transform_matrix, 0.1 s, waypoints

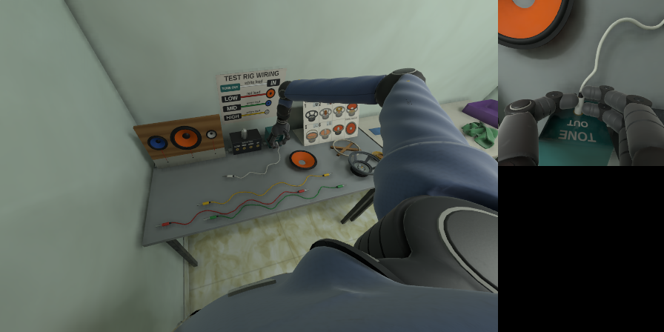R 806 -555 41, 3 0 -100, 10 99 0, 4, tips 0 -15 158, 15 10 160, -15 12 160. Base. Head -25 48. Camera 128 -42 763, 61 -28 -74, -42 -91 0
matrix: -0.994 0.102 0.028 0.806 0.102 0.995 -0.001 -0.555 -0.028 0.002 -1.000 0.041; gripper: 0.004; thumb: 0.000 -0.015 0.158; index: 0.015 0.010 0.160; middle: -0.015 0.012 0.160
base: 0.000 0.000 0.000
head: -0.431 0.831

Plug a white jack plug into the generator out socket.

matrix: -0.995 0.091 0.030 0.806 0.092 0.996 0.000 -0.554 -0.030 0.003 -1.000 0.040; gripper: 0.000; thumb: 0.000 -0.015 0.156; index: 0.015 0.014 0.157; middle: -0.015 0.014 0.158
head: -0.429 0.831
